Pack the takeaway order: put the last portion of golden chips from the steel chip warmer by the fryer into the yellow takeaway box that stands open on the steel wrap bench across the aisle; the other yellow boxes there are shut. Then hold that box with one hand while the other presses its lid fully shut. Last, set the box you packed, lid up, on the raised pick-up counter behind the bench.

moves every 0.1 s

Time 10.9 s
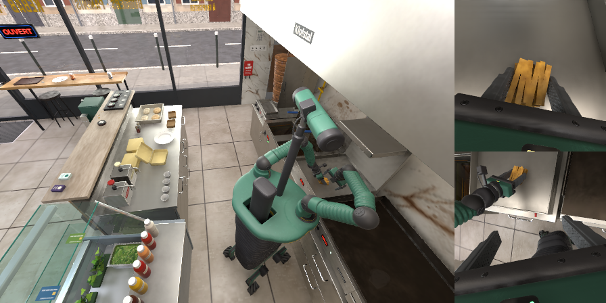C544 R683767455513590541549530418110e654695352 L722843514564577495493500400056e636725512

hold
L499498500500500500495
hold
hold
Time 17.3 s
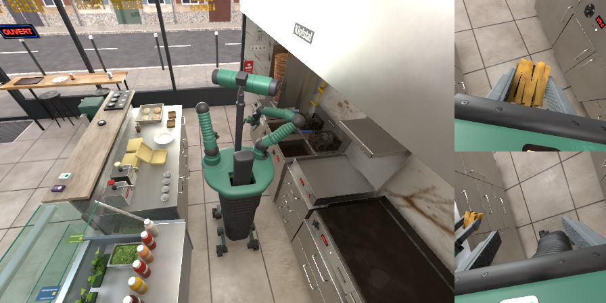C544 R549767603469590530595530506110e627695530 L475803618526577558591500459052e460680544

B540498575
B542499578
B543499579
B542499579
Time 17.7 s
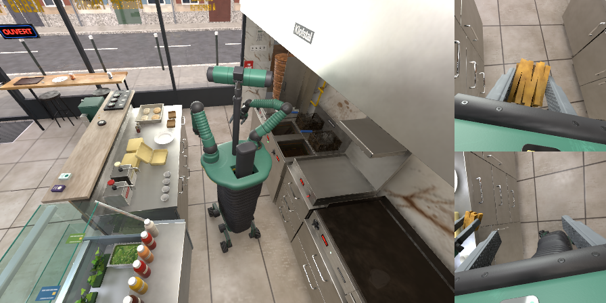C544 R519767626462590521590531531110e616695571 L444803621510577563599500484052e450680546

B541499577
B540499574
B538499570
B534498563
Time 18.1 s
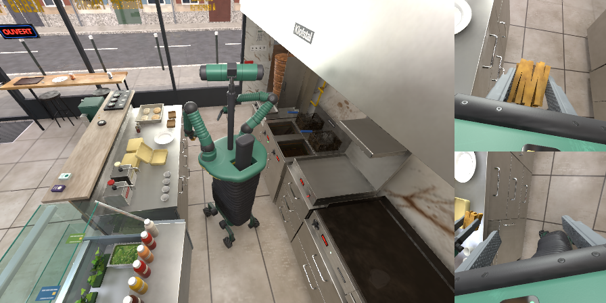C544 R493767637459590513582530548110e596695606 L420803617498577564600500504052e440680545

B529498555
B525499547
B520499538
B515499528
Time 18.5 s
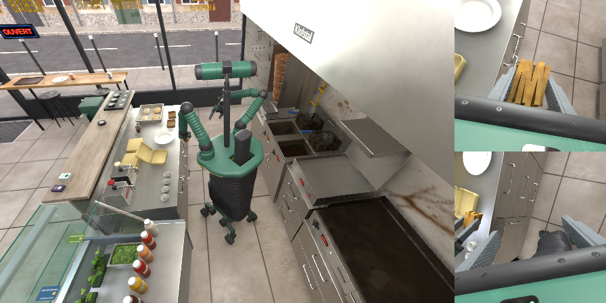C544 R471767642457590507574530560110e579695627 L402803611488577563598500519052e434680543

B509499517
B504499507
B504498507
B509495515
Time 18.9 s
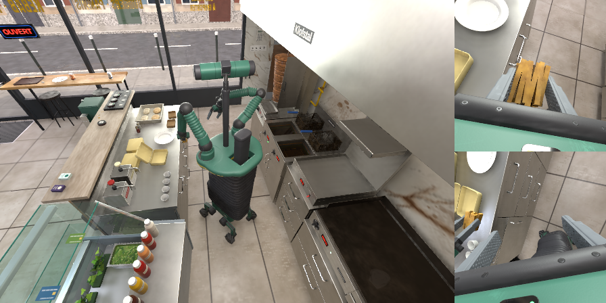C544 R467767642457590506572530563110e574695632 L399803609486577563597500523052e433680543

B515491526
B520488537
B526486547
B532483555
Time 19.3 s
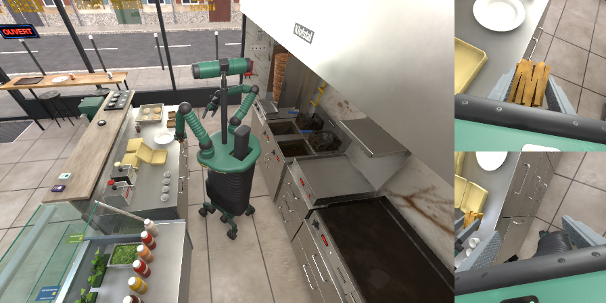C544 R453767648457590500563530571110e562695648 L389803607478577560594500534052e431680544

B537481562
B540480569
B542479574
B544478577
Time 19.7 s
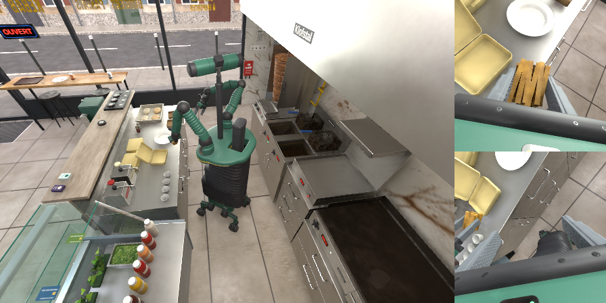C544 R426767653458590491547530583110e534695675 L373803599466577554584500554052e427680546

B546477579
B546477579
B545477578
B543478575
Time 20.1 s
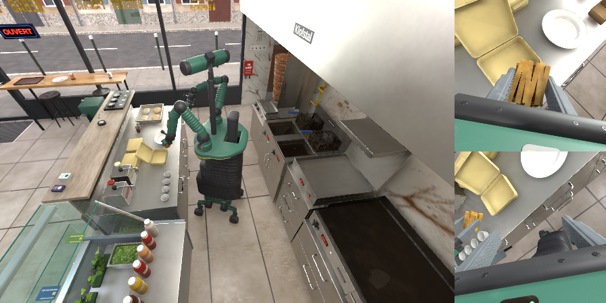C544 R396767652461590481526531592110e496695698 L357803587454577544569500572052e422680548

B541480570
B537481564
B533483557
B528485549
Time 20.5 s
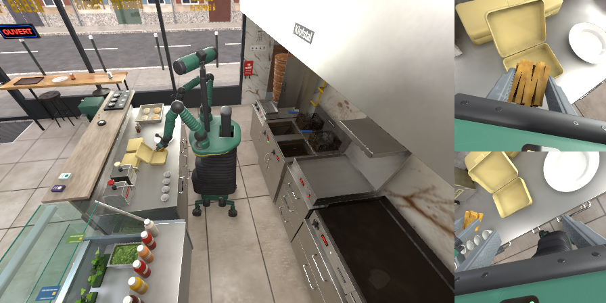C544 R373767645465590474509530595110e460695710 L346803574447577535555500584052e418680548

B523488540
B517491530
B511494519
B504497508
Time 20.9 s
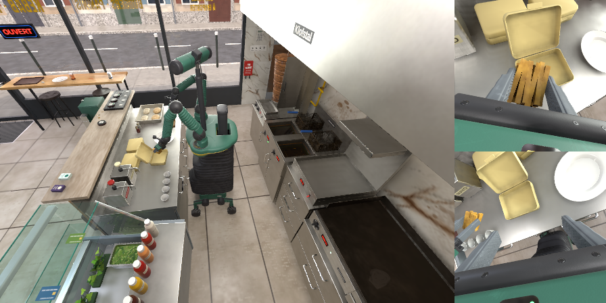C544 R363767641468590472501530595110e443695713 L343803568444577531548500588052e416680548

hold
hold
hold
hold
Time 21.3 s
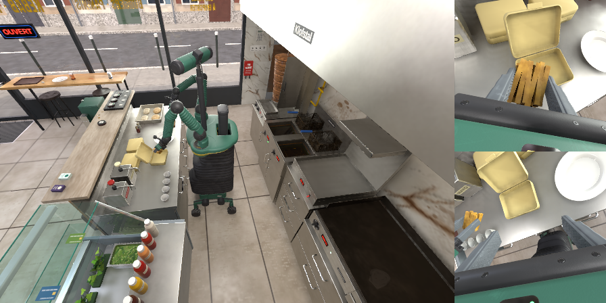C544 R364767641467590472501530595110e442695713 L344803568444577531548500588052e416680548

hold
R492501500498499503500 L499502502
R483502499496499507500 L499505505
R467505499494498513500 L496511511
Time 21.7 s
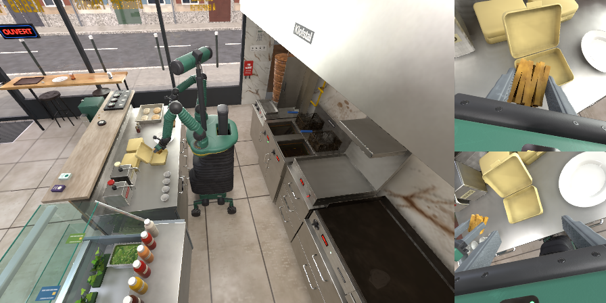C544 R359768641462587468498534594110e442696714 L343805569444577531548500588052e414681548

R454508499492497517460 L494516515500501500500
R446512499492496520460e483498498 L492519518
R444515500493496521460e477489488 L492520518
R453517501495496519460e472477473 L493518516500501501500
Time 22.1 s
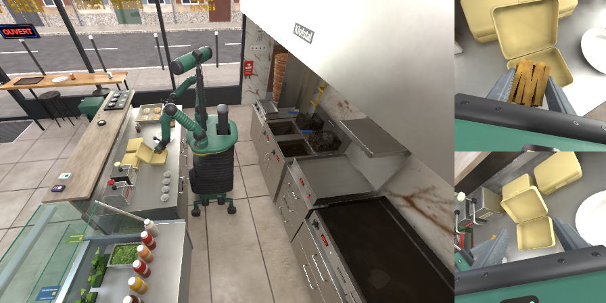C544 R336775640444570456482541589072e433696714 L339814577445577532549500587052e404686551

R464518500497495516460e466464451 L495516513
R468518499499494515460e457466443 L496515513
R464521501502493517460e448489461 L495517514500500500500
R461527503505491518464e443516490 L493518516500501500500
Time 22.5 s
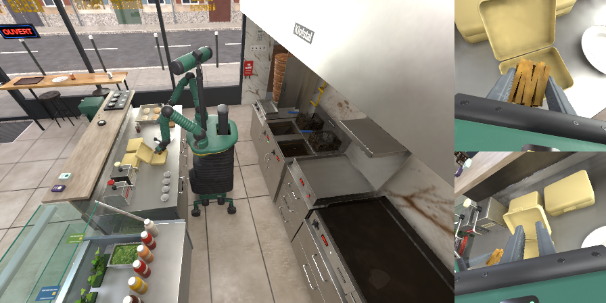C544 R321785640435557449464537586014e416687698 L336821583444577532550500587052e395693556

R465538502507488517500e442533504 L492520518
R471545500509485515500e444539504 L492520520
R479549497510482514500e452545507 L492521520500501500500
R487549494511480512500 L493520519
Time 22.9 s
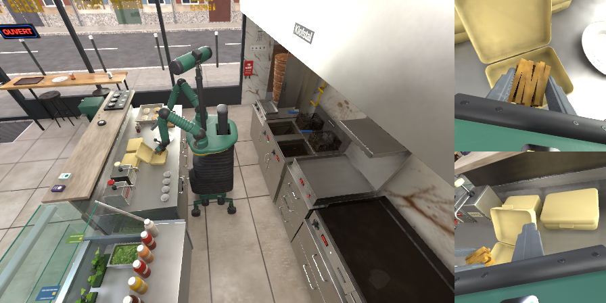C544 R309804639437549440439517577000e393703701 L332831592445577533551500586052e387701562

R494547492511479509500 L494519517
R498542493511479507500 L495517515
R501532495508484505500 L496513510500501501500e492515516
R502520496505490503500 L498507506e496510514
